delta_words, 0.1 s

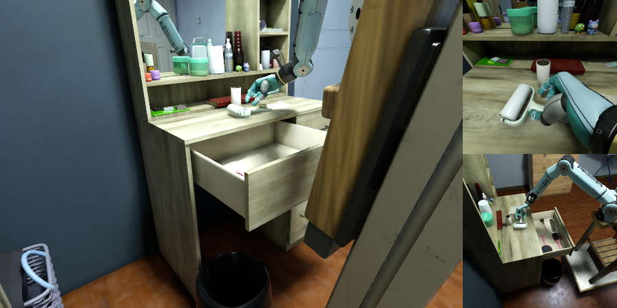R 73 197 1070, -60 77 -20, -43 -10 90, 26, tips 15 19 124, 15 75 125, 6 44 75, -10 40 66, -22 39 59. Camera 1002, -1 37 93, 100 4 0

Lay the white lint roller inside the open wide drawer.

R left 2 down 6 ccw 1t500500500i500499500m501500500r500500500l501499500
